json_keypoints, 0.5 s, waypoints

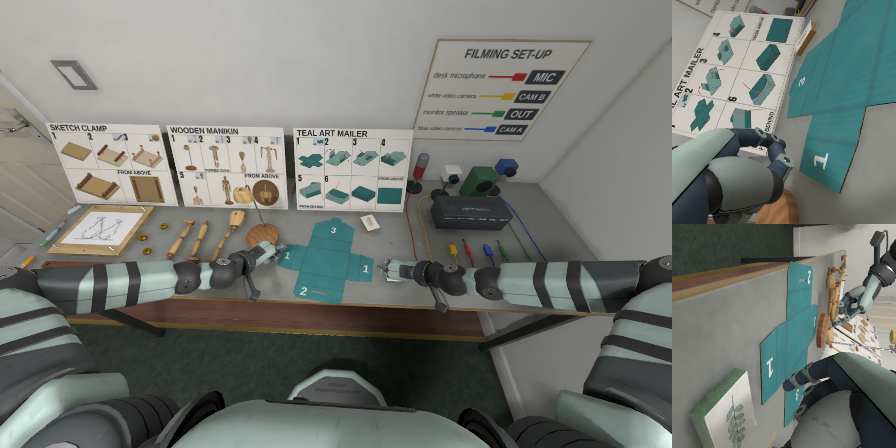R 466 -153 45, 63 1 -77, -2 100 0, 48, tips 13 -2 105, 13 81 105, 6 36 62, -8 34 56. L 482 229 44, 34 7 -94, -79 56 -24, 0, tips 28 -66 79, 24 -92 102, 4 -34 54, -9 -32 49. Base. Camera 130 4 665, 63 3 -78, 5 -100 0
{"right": {"points": [389.4, -154.3, 137.7, 466.2, -187.0, 45.0, 465.0, -118.8, 45.0], "thumb": [13.0, -2.1, 104.5], "index": [12.6, 81.1, 105.2], "middle": [5.7, 36.2, 62.5], "ring": [-8.3, 33.6, 55.7]}, "left": {"points": [441.1, 221.0, 156.4, 473.9, 235.0, 41.4, 489.7, 223.7, 46.2], "thumb": [27.8, -65.9, 79.5], "index": [24.2, -92.2, 101.7], "middle": [4.2, -34.2, 53.7], "ring": [-8.6, -31.6, 49.4]}, "base": [0.0, 0.0, 0.000]}

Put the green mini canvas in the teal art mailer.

{"right": {"points": [399.8, -159.9, 116.3, 476.5, -192.6, 23.6, 475.4, -124.7, 23.6], "thumb": [12.9, -2.3, 104.5], "index": [12.7, 80.7, 104.6], "middle": [5.7, 36.2, 62.6], "ring": [-9.0, 33.6, 55.8]}, "left": {"points": [440.9, 220.8, 156.5, 473.7, 234.8, 41.5, 489.5, 223.5, 46.4], "thumb": [28.1, -65.4, 80.2], "index": [24.2, -92.3, 101.7], "middle": [4.2, -34.2, 53.6], "ring": [-8.7, -31.8, 49.6]}, "base": [0.1, 0.0, 0.000]}
